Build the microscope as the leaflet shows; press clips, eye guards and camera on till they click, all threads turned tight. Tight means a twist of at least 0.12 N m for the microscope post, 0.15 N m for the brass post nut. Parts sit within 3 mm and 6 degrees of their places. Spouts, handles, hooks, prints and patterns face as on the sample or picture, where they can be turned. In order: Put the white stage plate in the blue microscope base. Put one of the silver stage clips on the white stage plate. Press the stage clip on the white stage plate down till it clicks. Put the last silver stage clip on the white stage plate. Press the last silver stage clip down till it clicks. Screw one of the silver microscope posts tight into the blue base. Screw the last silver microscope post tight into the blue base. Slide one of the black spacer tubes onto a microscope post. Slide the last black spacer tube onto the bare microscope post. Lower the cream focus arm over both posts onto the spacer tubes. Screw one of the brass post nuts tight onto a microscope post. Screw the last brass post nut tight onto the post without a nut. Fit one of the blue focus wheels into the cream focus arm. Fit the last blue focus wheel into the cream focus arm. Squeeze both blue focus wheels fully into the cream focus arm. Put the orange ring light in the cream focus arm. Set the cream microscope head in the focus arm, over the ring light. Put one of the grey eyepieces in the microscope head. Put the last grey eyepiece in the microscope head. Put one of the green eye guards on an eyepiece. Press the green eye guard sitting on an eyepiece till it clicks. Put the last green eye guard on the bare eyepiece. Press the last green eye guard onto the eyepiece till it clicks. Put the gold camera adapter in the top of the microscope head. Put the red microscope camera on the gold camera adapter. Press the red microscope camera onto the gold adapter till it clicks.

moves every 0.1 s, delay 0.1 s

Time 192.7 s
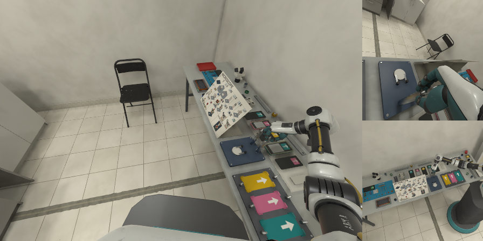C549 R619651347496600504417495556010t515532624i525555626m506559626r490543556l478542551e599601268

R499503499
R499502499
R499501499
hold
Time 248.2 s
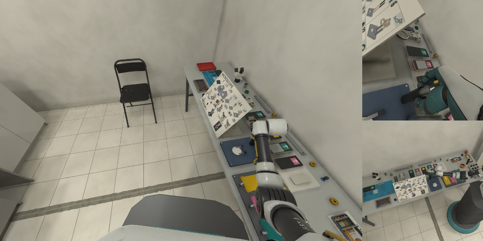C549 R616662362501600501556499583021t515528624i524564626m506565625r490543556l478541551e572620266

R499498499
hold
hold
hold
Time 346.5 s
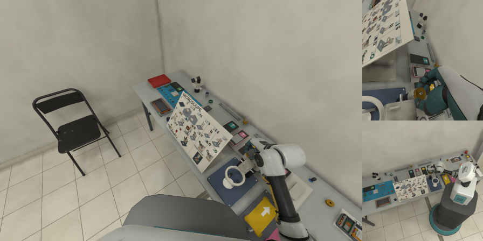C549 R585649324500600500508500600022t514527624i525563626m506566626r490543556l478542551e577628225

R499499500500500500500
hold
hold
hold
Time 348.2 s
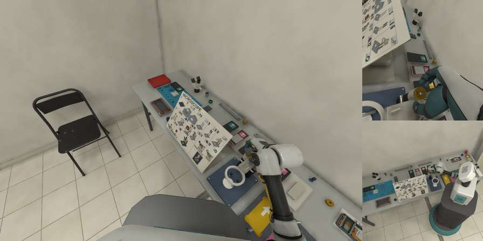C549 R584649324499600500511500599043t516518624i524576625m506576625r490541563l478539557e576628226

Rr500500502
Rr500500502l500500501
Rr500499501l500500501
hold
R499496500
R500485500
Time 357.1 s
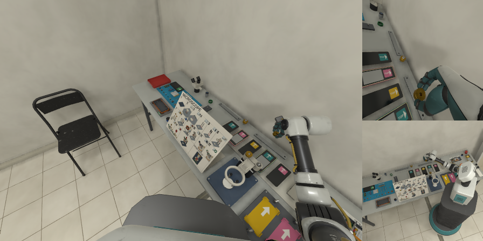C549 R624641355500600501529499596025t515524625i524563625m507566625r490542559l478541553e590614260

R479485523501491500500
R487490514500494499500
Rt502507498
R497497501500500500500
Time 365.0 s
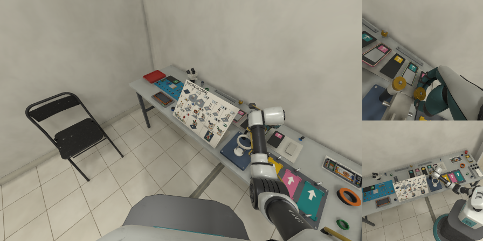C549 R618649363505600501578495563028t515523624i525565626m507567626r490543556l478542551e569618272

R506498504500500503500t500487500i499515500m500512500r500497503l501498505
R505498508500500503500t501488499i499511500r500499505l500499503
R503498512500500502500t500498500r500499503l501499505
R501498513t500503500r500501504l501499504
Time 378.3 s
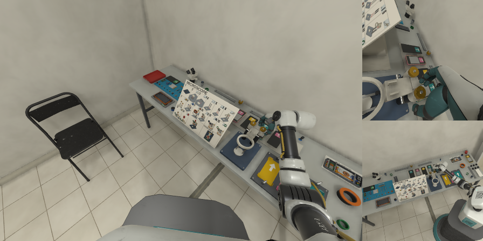C549 R617649362501600500502500600049t515515624i524579625m507579625r490540566l478539559e587613266

Ri500495500m500495500
Rt500504500i500495500m500495500
Rt500504500i500495500m500495500
Rt500504500i500495500m500495500
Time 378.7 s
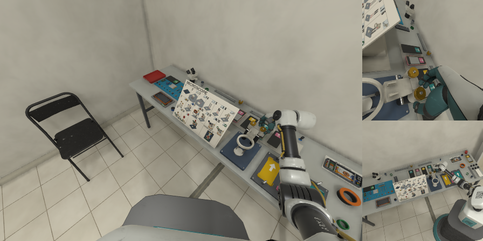C549 R617649363499600500502500600036t515520624i524572625m506572625r490540566l478539559e587613266

Rt500504500i500495500m500495500
Rt500504500i500495500m500495500
Rt500504500i500495500m500499500
Rt500504500i500499500
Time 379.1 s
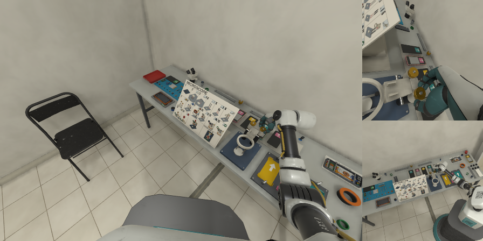C549 R617649363500600500502500600028t515525624i524567626m506568626r490540566l478539559e587613266

R499498498t500505500
Rt500505499i500496499m500496499
Rt501514496i499489497m500490497r500500498l501500498
Rt502521493i498485496m500486495r500500497
Rt501518494i498487496m500489495l501500497
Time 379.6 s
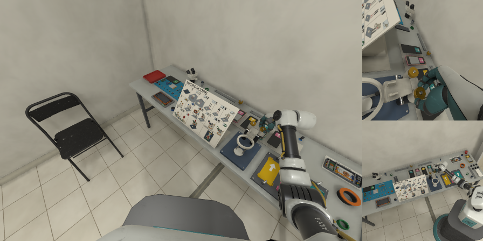C549 R617649363500600500502500600024t515528624i524566626m506567625r490540565l479539559e587613266

Rt502520493i498487496m499488495r500500497
Rt501517495i498490497m499491497r500500497l501500497
Rt502519494i498488496m499490496
Rt502517495i498489497m500491497r500500497l500500498
R499497499500501500500t502521493i498488496m500489496l500500498
R499497499500507500500t502523492i498486496m500488495r500501497l500500498
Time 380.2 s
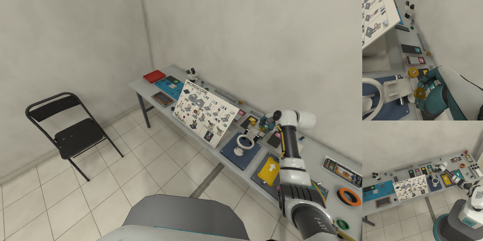C549 R617649363499600500502500600023t515528624i524565625m506567625r490540560l479539554e587613266

R499497499500515500500t503524491m500487495l500501498
R499498499500520499500t503521493i498487496m500489496r500501498
R499497499500522499500t503518495i497489497m500490497r500501498l500501499
R499497499500522500500t504520494i497488496m499489496l500501499
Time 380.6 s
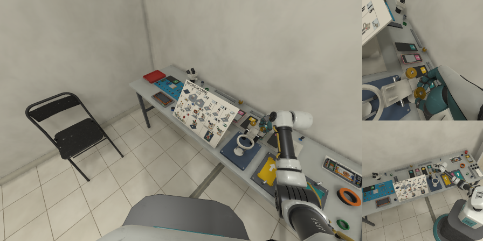C549 R617649363500600500521500598023t514528624i525565625m506567625r490541557l479540552e583616266

R499498498500522500500t504523492i497487495m499487495r499501499
R499498498500521500500t505524491i498486495r499502499l500501499
R499498498500521499500
R500497499499521500500t505524492
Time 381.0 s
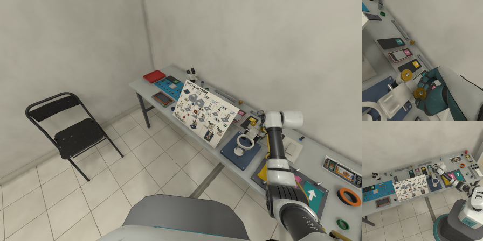C549 R617649363499600501548500588023t514528624i525565625m506567625r490542556l478541551e577618267

R499497499499521500500
R499497499500516500500
R499497498500511499500
R500497498500508500500t507524492m500486495
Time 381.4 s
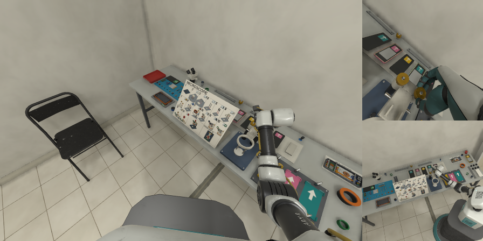C549 R617649363500600501567500574023t513528624i525565625m506567625r490543556l478542551e573618270

R500497498500508500500
R499497498500508500500
R499497498500507500500
R499498498499507500500t508524491i496486495m499486494
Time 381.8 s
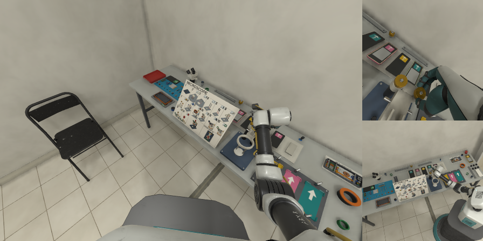C549 R617649362500600501573500568023t513528624i525565625m507567625r490543556l478542551e572618271

R499498498499507500500
R499497498499508500500
R499497498500508500500
R499498499500499500500
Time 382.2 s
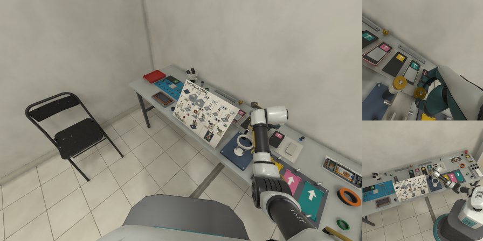C549 R617649362500600500579500561023t514528624i525565625m506567625r490543556l478542551e570617273

hold
R499498498500497500500t508525492
hold
hold
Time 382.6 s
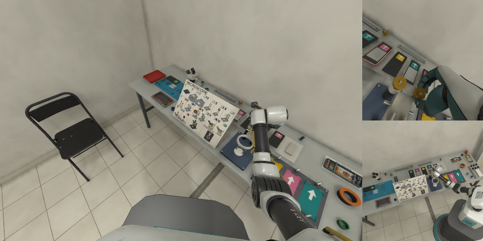C549 R617649363500600500579500562023t515528624i524565625m506566625r490543556l478542551e570617273

Rt506521493i497487496m500489496
Rt503509498i499495499m500495499
Rt500499500i500501500m500501500
Rt500497500i500503500m500503500
Rt500495500i500504500m500504500
Rt500491500i499508500m500509500r500499504l500499503
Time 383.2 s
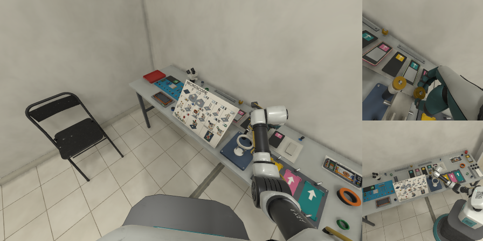C549 R617649363500600500579500561028t515525624i525568625m506569625r490543556l478542551e570617273

Rt500493500i499509500m500506500
Ri499505500r500498507l501498506
Rl501499503
Ri500499500r500500504
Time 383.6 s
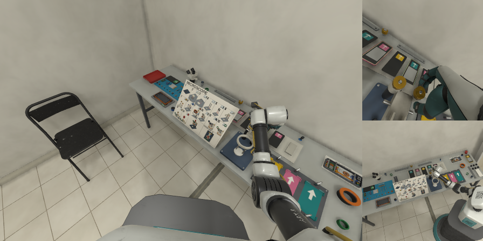C549 R617649363500600500579500561043t515518624i524576625m506576625r490541561l478540555e570617273

Rr500500502l500500502
Rr500500502
hold
Rr500500502l500500502
R499494499r500499501
R499486499l501500501
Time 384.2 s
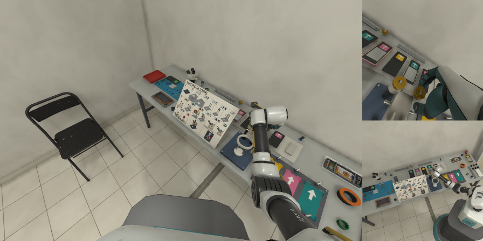C549 R617649363500600500579500561043t515518624i524576625m506576625r490541566l478539559e570617273

R499479500l501500501
R499479499
R499483499
hold
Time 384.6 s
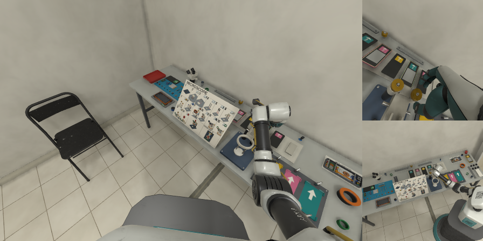C549 R617644363500600500579500561043t515518624i524576625m506576625r490540566l479539560e571616274

hold
R499498499
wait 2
Rt500498501i499503501m500497499
Rt500490502i497512502m499484490
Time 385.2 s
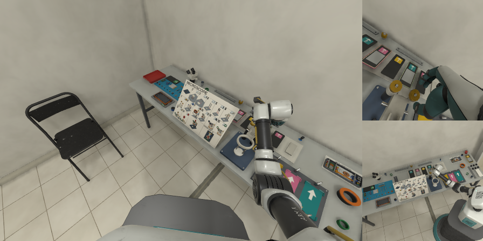C549 R617642363500600500579500561043t515517624i524576626m506575625r490540566l479539560e571616275

Rt500480501i495522500m499474475
Rt500475499i494525498m500472459
Rt501480497i498518497m499484461
Ri498510497m501494475
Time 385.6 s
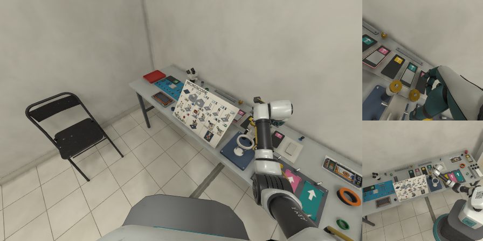C549 R617642363500600500579500561066t515492624i518603625m505544585r490540566l479539560e571616275

Ri497503499
Rm501500497
Rt500499500
Rm500500499
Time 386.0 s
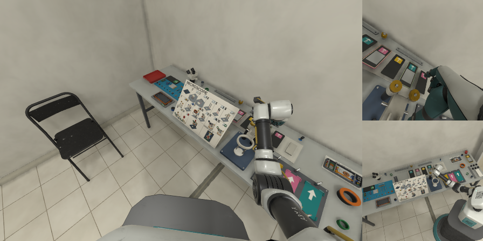C549 R617642363500600500579500561072t515488623i516606624m506544575r490540566l479539560e571616275

hold
R499498498t500506501i500497501
R506502490502503500500t500511502i500488502
R516508479504508500500t500514501
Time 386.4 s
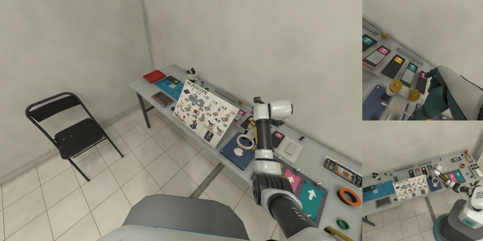C549 R617642363499600500579500561068t515491624i516604624m506544575r490540566l479539560e571616275

R527514466506513500500t500513500i500486500
R533517459508516501500t499510500i499489500
R536519456508517501500t499512500i499489500
R536519456508517501500t500506500i500490500
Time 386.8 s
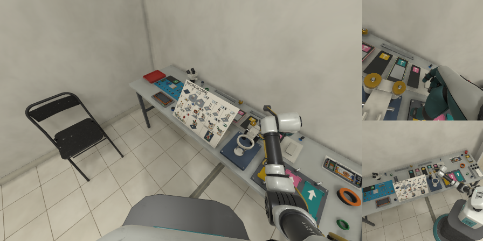C549 R630649348500599510590496544041t515508625i515585626m506544575r490540566l479539560e581620258

R535519456508517500500t500504500i500496500
R535519455509517500500t500503500i500496500
R533518457508516500500
R531516462507515501500t500503500
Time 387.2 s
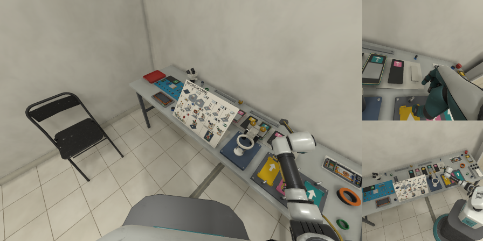C549 R644657332503598521597493523033t515513625i515579626m506544575r490540566l479539560e592619240

R525513470506512501500i500496500
R519509477504509500500t501511498i501487498m500500498r500501498l500500498
R510504487502505500500t500501500i500500499m500500499r500501500l500499500
R503501494501503500500i500504500r500500501
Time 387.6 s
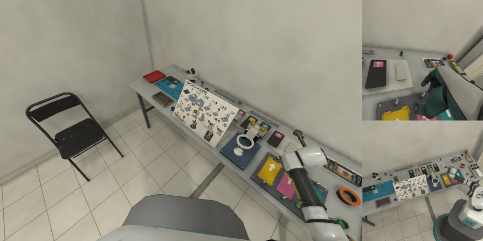C549 R652661323505596526599492510022t515520624i516570625m506544573r490541565l479539559e597616231

Rm500500501l500500501
hold
hold
hold
hold
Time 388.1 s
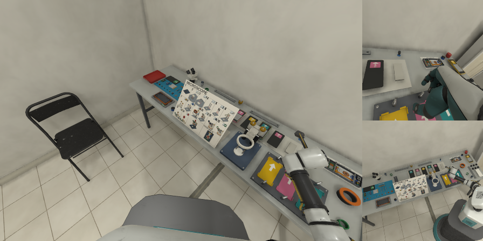C549 R652661323505596527599493509030t515516625i515578625m506544574r490540566l478539560e597616231

R499499501
hold
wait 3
B499497501
B499492503
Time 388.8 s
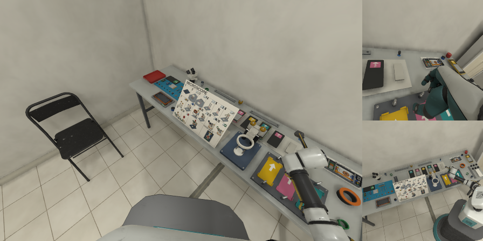C549 R652661323505596527599493509030t515516625i515578625m506544574r490540566l478539560e597616231

B498487504
B497482505
R501499500 B495477507
B495473509
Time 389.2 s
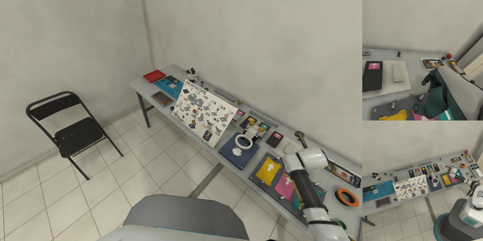C549 R653661323505596527599492509030t515516625i515578625m506544574r490540566l478539560e599616231

B494470509
B494467510
B493463511
B493460513
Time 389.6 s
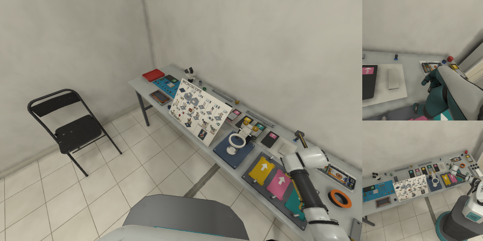C549 R652661323505596527599493509030t515516625i515578625m506544574r490540566l478539560e599616231

B492457514
B492456514
B492455514
B492454514
